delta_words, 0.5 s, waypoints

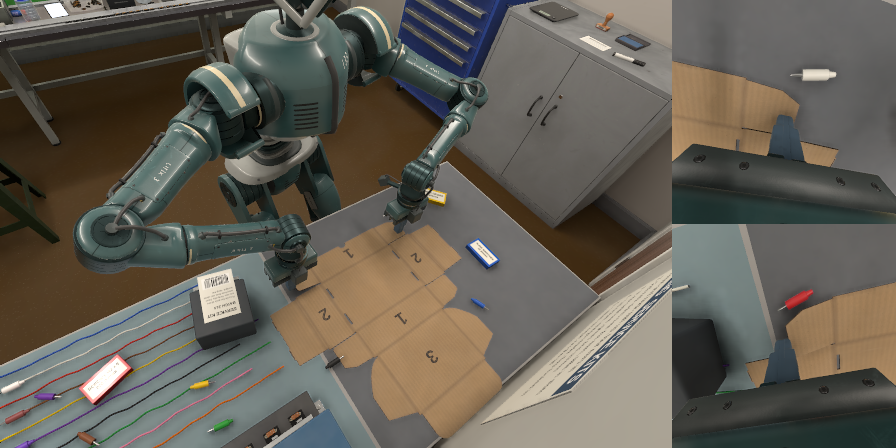R -41 779 401, -2 100 -1, 82 3 57, 0. L 251 798 603, 1 100 -1, 82 0 57, 0. Base. Camera 813, 7 79 60, 100 -9 0

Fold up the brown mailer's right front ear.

R right 40 up 40 away 30 tipaway 6 tipright 8 open 1 L down 8 tipaway 0 B500500500
